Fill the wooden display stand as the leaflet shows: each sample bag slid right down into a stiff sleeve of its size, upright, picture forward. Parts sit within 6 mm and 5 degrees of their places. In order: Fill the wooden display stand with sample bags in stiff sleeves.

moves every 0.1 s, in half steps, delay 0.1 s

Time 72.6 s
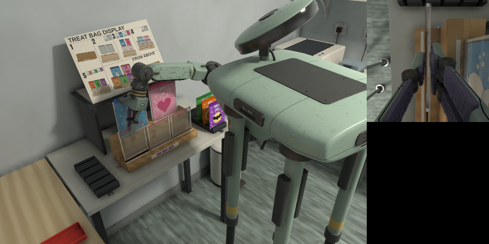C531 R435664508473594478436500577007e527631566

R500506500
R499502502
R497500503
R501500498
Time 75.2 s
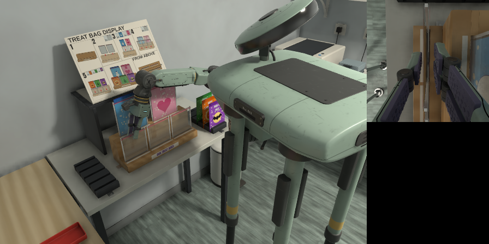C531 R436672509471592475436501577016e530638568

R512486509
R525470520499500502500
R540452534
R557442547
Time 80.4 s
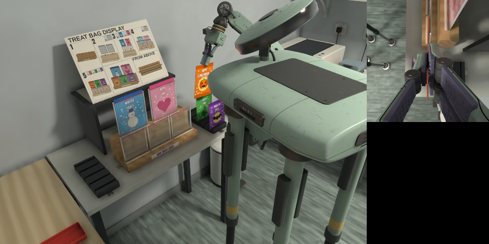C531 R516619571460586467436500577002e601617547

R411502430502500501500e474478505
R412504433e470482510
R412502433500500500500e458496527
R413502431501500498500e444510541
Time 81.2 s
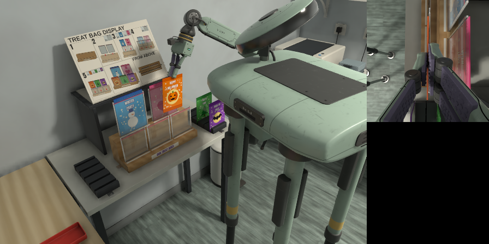C531 R478620541462587469436500577002e578615559

R411504430503500499500e401508529
R411504430e395508524
R411502430e392504515
R412502433500502500500e390506508
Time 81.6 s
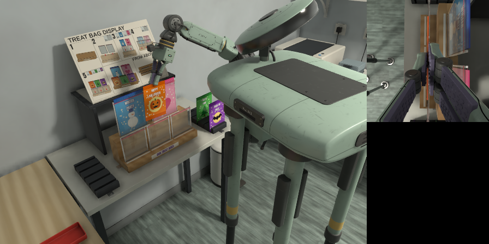C531 R459621526463588470436500577002e555615563

R412502433e392500498
R417504437502500501500e397504491
R426508442502500501500e411502486
R452516463e450502490
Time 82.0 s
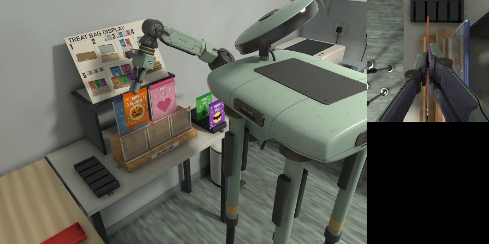C531 R441622512464589470436500577002e532616561

R477518483
R493514495
R497506501500500500500
hold
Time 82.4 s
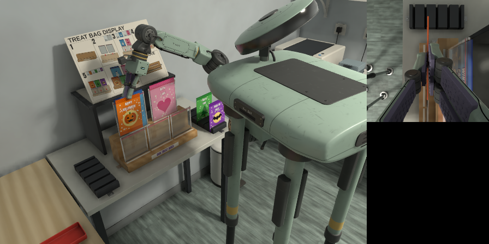C531 R438625509464588471436499577002e530617561

hold
hold
R499504502
R500506500
R502508501
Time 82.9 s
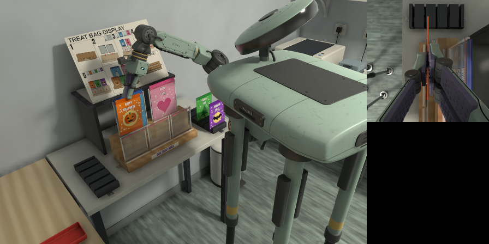C531 R438625509464589471436499577002e530617561

R503506503
R503506503
R499508497503500497500
R494512493505500493500
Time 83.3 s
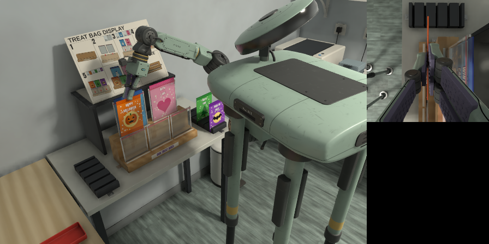C531 R438627510465589471436499577002e530617561

R493508495
hold
R500500500
hold
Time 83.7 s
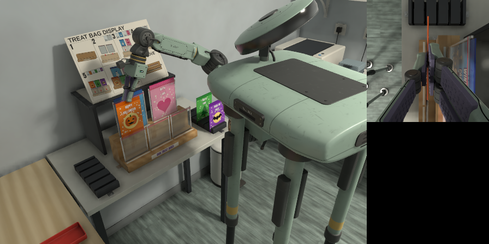C531 R437628509466590473436500577002e529616561

hold
hold
R498512499
R497528497501500498500
R497554497
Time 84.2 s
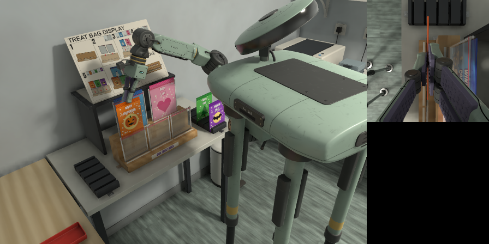C531 R437631509467590473436500577002e529617561

R498574499503500499500
R500586500
R500590500
R500588500
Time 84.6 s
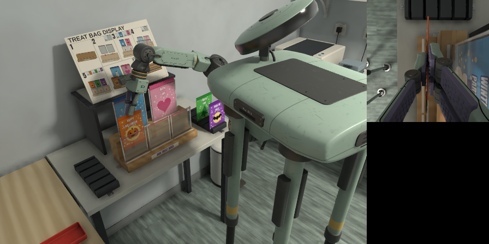C531 R436649508467591474436499577002e531625565

R500582500
R502560501
R502540501
R500516500
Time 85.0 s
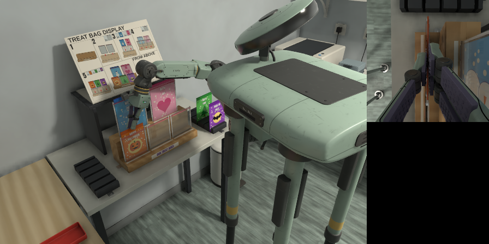C531 R437662508467591474436499577002e532632567

R500504500
R500500500
hold
R500500500500500500510
hold
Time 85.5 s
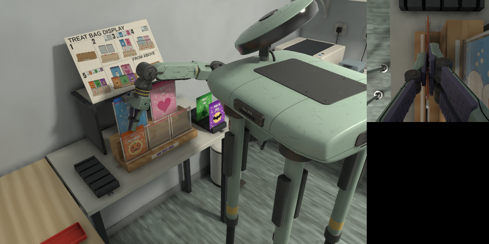C531 R436663508467591474436499577002e532632567

hold
hold
R501498503500500500515
R508494507
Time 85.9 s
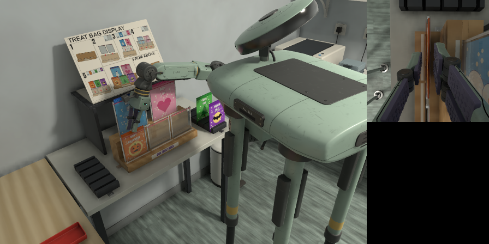C531 R437663508467591474436499577017e532632567

R520490516
R541482533
R559474548498500499500
R572474559
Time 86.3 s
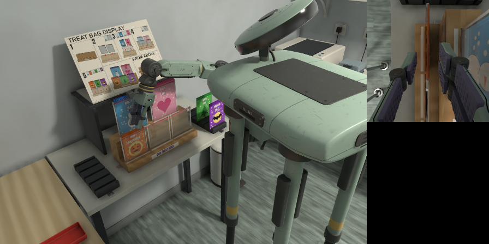C531 R445659515467591474436499577031e542633569

R578478566
R581486569
R581494569
R579498568
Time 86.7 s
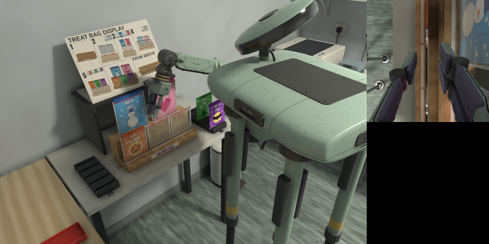C531 R462656530467590473436499577031e561638570

R581500569
R581500569
R581500569
R581498569
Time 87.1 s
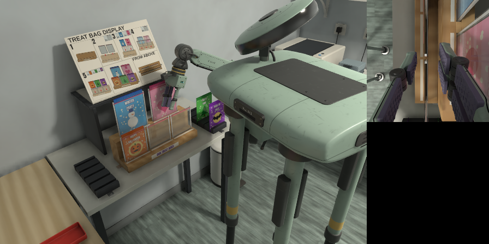C531 R479656545467590473436500577031e577645568

R584498572e571516476
R582500572e574494468
R581500569e575472460
R580500571e566476461
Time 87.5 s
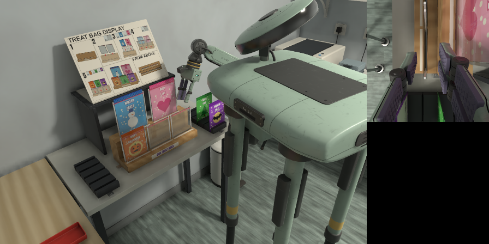C531 R496655560467591473436500577031e594644561

R578500572e555476463
R571504578e546466464
R563506582e532468472
R554510584e515470482
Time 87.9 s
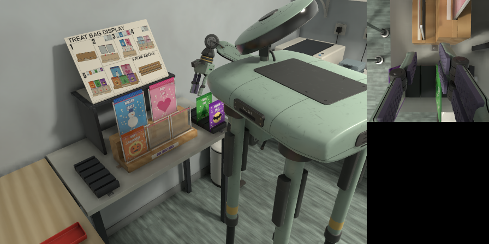C531 R512656577467590473436500577031e604639554

R541512578e504474491
R528514556e499486497
R516516532e497500503
R504510512e499504502
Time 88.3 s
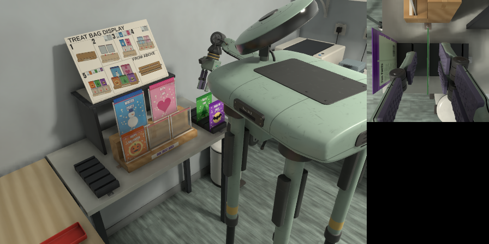C531 R519659589467590473436500577031e604636553

R500504504
hold
hold
R498514499
R498526499
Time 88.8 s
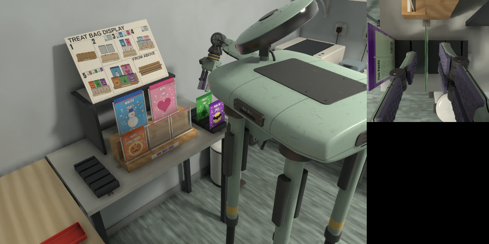C531 R519660590468591473436500577031e604637553

R500532500
R500532500500500500470
R500520500
R500510500
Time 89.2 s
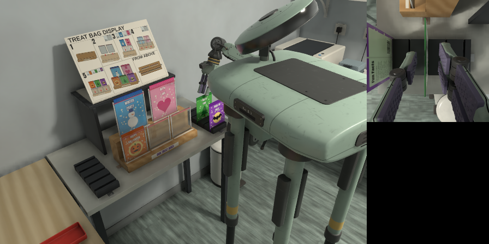C531 R519666590468591473436500577030e605641553

hold
hold
hold
hold
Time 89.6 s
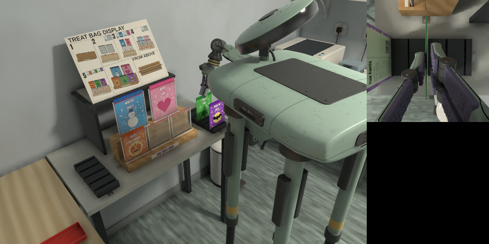C531 R519667590468591473436500577002e605641553

hold
hold
R500486500
R500470500
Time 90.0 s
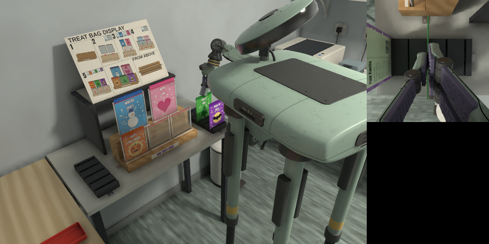C531 R519667590468591473436500577002e605640553

R500444500
R500420500499500502500
R498404499497500503500
R498398499496500505500e474446501
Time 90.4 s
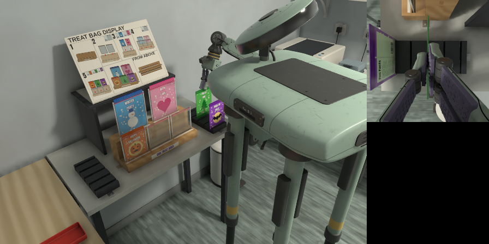C531 R519653590467590473436500577002e602633553

R498394499495500507500
R499396497493500508500
R494404493493500508500
R484416485493500506500
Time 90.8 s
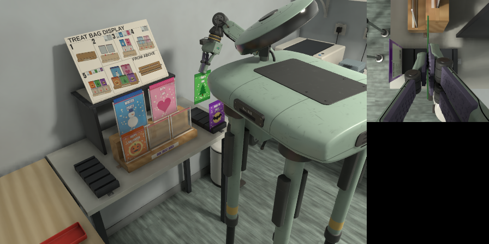C531 R518630589462587469436500577002e595622554

R466444466496500505500
R448470446e491478495
R434490432500500500500e494480493
R429500426501500498500e493484497
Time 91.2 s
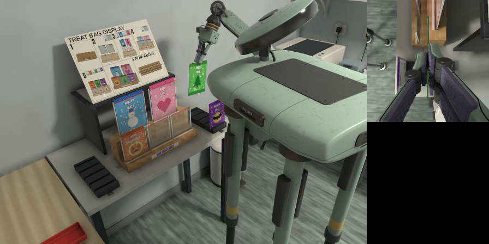C531 R510619580460586467436500577002e592616553

R426504423e488484498
R427502421501500498500
R428504424e472494511
R426504423502500501500e464504523
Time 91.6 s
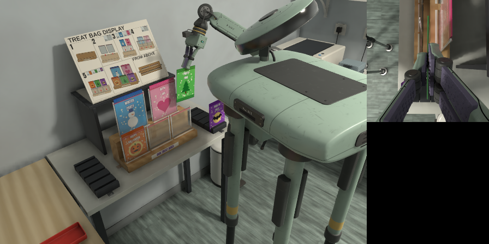C531 R494620564462587468436500577002e588613553

R425506422503500499500e453508527
R426504423e443508528
R426502423501500498500e430512531
R428504424e431504525
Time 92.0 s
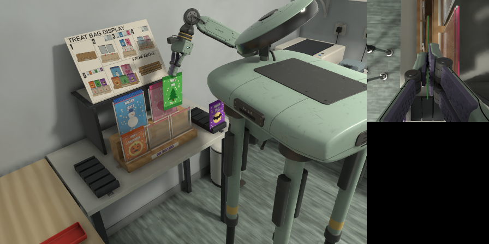C531 R478621547463588470436500577002e575615559

R434506430500500500500e430506521
R440508437e437502515
R462514460500500500500e463500507
R480520480
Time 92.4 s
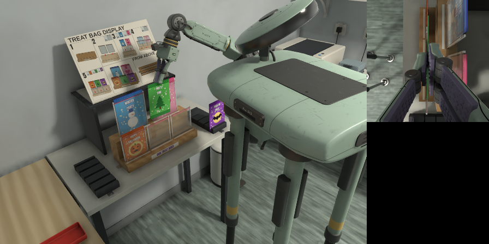C531 R465622533464588470436500577002e563615562

R494514493
R500504500
hold
hold
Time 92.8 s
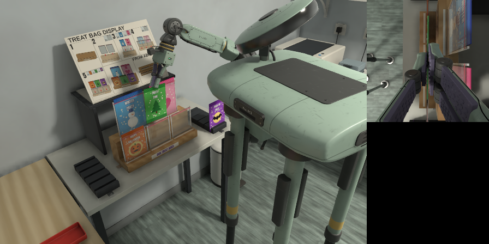C531 R463624531464588470436500577002e563615563

R502502501
R502504501
R500506500
R500506500
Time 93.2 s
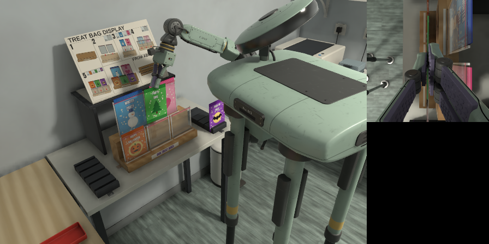C531 R464625531464588470436500577002e563616563

R504506501
R505506504503500499500
R498508499503500497500e490504503
R491512495504500495500e479504505
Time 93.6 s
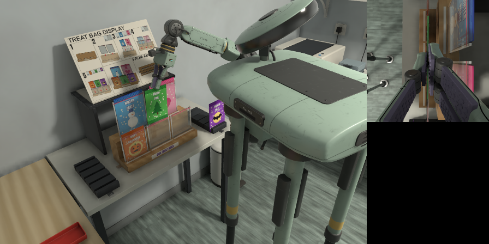C531 R464627531465589471436500577002e563616563

R493510495e484502503
Re494500500
hold
hold
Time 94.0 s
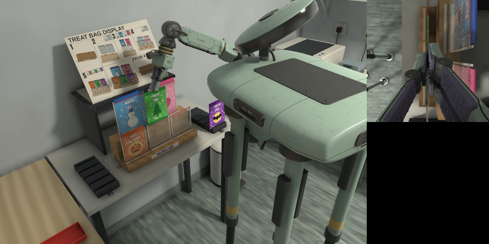C531 R463628531466590472436500577002e561617563

R496512499501500498500
R497528497
R497554497503500499500
R498574499
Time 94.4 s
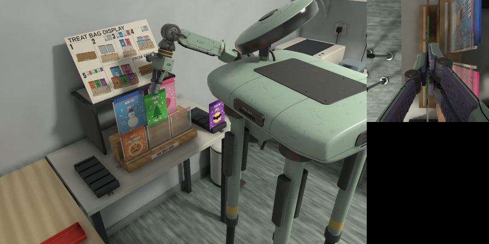C531 R463634530467591473436500577002e562619564

R498588499
R500590500
R500590500
R500584500
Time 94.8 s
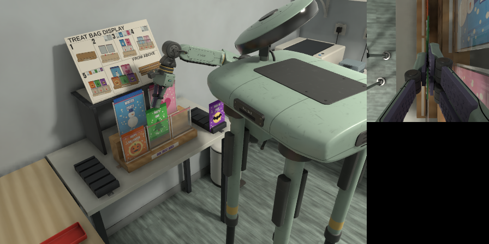C531 R462653530467591473436499577002e565628567

R500562500
R502536501
R502516501
R500506500
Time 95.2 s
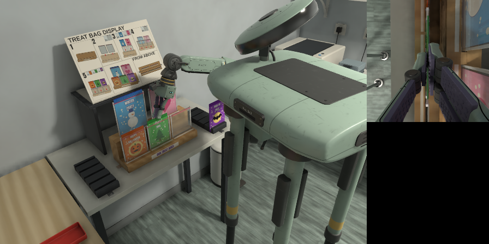C531 R462663530467591473436499577002e566633568

R500500500
hold
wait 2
R500500500500500500510
hold
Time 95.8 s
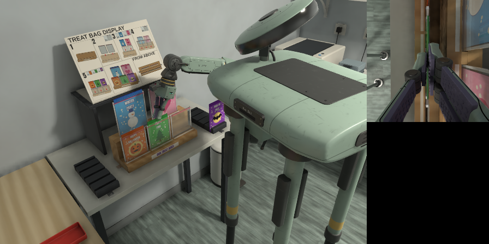C531 R462663530467591473436499577002e566633568

hold
hold
hold
hold
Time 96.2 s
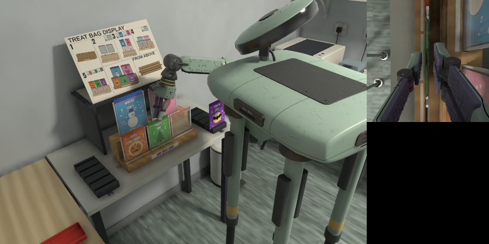C531 R462663530467591473436499577016e566633568

R505498504500500500514
R515492512
R531484525
R551476541
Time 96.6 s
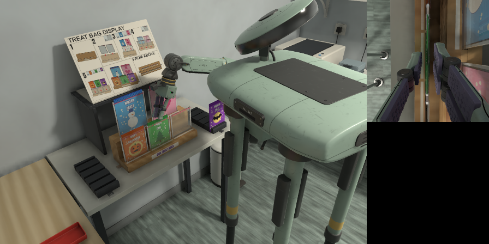C531 R465662532467591473436499577016e570634568

R569474554
R579476558498500499500
R584482560
R589490559
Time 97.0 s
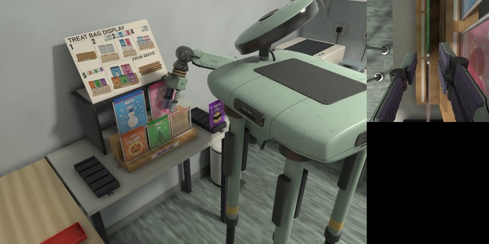C531 R480656543467590473436499577030e585638564

R593496559
R596498558
R594500557
R593500554e562504459
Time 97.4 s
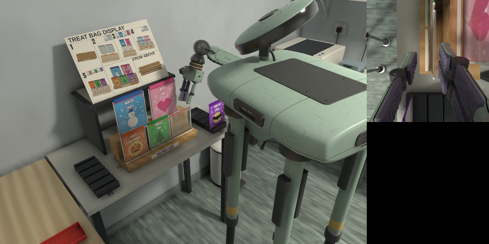C531 R499655556466590473436499577030e599645558

R596502551e574470440
R596504545e572460433
R599508537e567468431
R594510529e556480438
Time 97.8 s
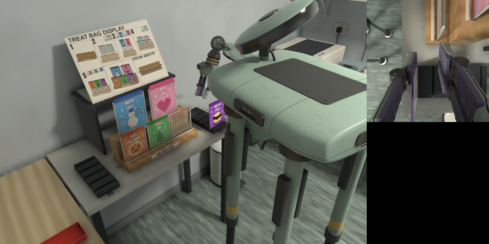C531 R520656566467590473436500577030e615639544

R574514519e541480447
R549516512e527484461
R526512505
hold
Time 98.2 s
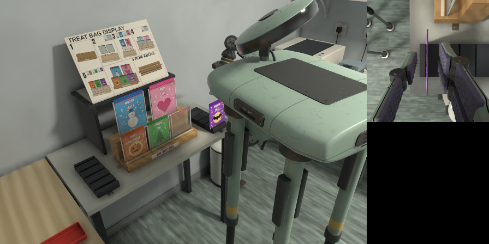C531 R534659570467590473436500577030e621637536

R500502500
hold
hold
R499514502
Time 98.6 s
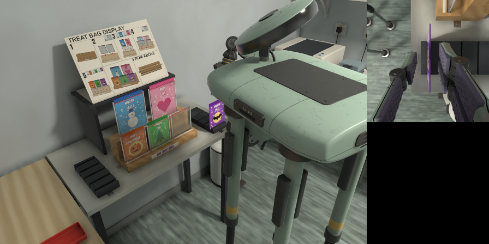C531 R534659570467591473436500577030e621637536

R500528500
R500534500
R500530500500500500470
R500520500
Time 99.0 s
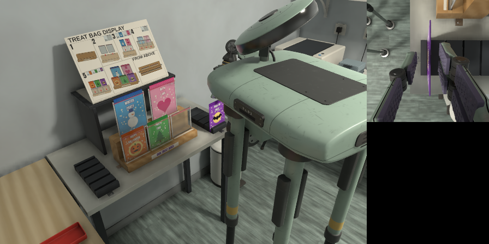C531 R534665570467591473436500577030e622641536

R502510501
hold
R500500500
hold
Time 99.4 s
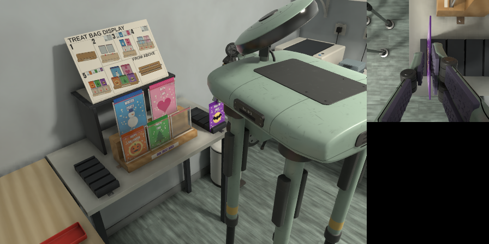C531 R534667570467591473436500577002e623642536

hold
R500486500
R500468500
R500442500
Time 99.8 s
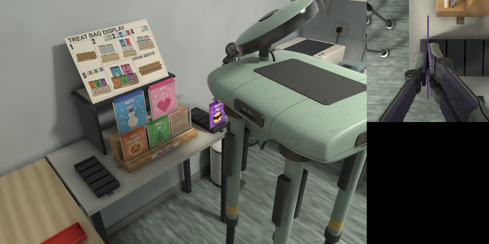C531 R534666570467591473436500577002e622641536

R500418500e486452503
R500402500499500504500e482446504
R498390499495500507500e479448505
R498390499493500508500e476454508
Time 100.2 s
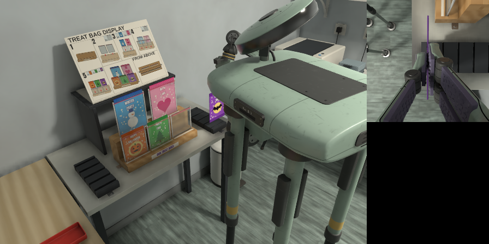C531 R534647571466590473436499577002e618629537

R496394499492498510500e473456509
R487406495493498508500
R474418490495500507500
R448448480
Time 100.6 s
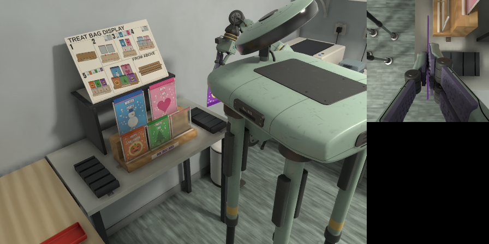C531 R533625570461586468436499577002e612620539

R424476469e467466513
R407496463501500498500e465466514
R401502463501500496500e457474522
R399506462503500497500e449492539
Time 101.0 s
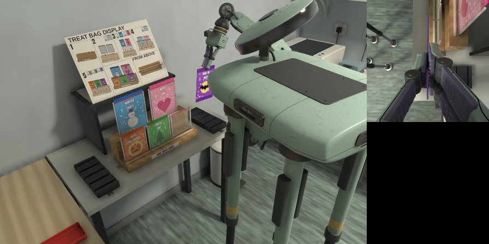C531 R516620563462587468436500577002e604613543

R397508461e443498543
R405508464503502499500e437506547
R418510467503502499500e442506540
R444516479503500499500e459516534
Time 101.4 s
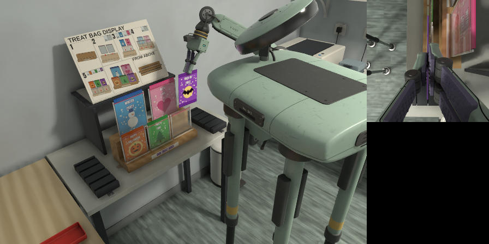C531 R495621555464588470436500577002e591613552

R472522489e477528528
R491516496e492524516
hold
hold
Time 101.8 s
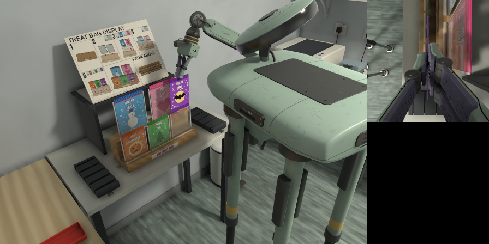C531 R489625553464588470436499577002e588617555

hold
R502504501
R500506500
R500508500
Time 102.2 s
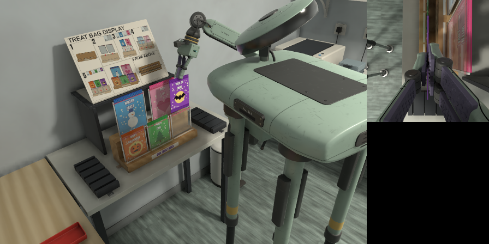C531 R489625552464588471436499577002e588617555

R503506503
R505506504
R498508499503500499500
R492512493504500495500
